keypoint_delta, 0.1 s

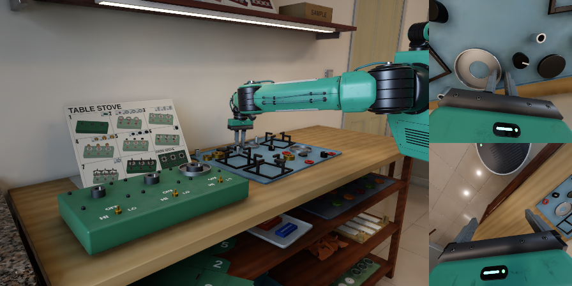R 776 86 1220, 0 100 0, -100 0 -8, 110. L 121 362 1412, -1 100 0, -94 -1 -34, 18. Base. Camera 381, 0 24 97, 100 0 0

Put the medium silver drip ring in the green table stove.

R500500500 L501500500516500506482500494 B500500500
